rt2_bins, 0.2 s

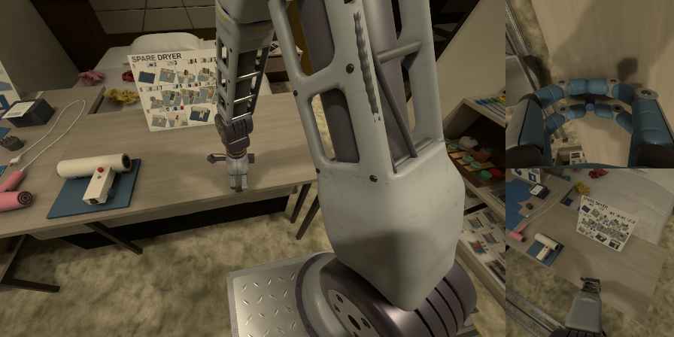R 679 145 9, 0 0 -100, 99 -14 0, 0, tips 19 -8 130, 18 5 130, -18 13 130, -18 -13 130. Base. Camera 292 175 559, 62 -12 -78, -20 -98 0

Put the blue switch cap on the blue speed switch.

0 130 153 136 128 128 152 255 128 128 128 128 128 128 128 128 128 128 128 128 128 128 128
